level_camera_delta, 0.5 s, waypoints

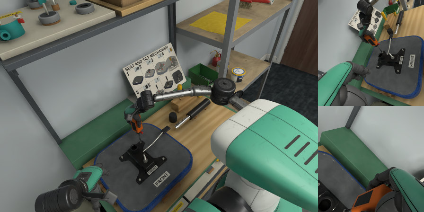R -182 764 679, 2 100 0, -82 2 57, 35, tips 15 18 124, 22 68 125, 4 69 125, -12 69 122, -28 86 110. L -223 609 272, 0 100 1, -2 1 -100, 96, tips 15 12 123, 21 -106 124, 4 -106 125, -13 -107 122, -28 -104 102. Base. Camera 1027, -5 69 72, 100 8 0

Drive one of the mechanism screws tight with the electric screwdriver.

R501510499500500500485t502548479i498472489m500484493r500491498l500501499 L500500500 B500500500
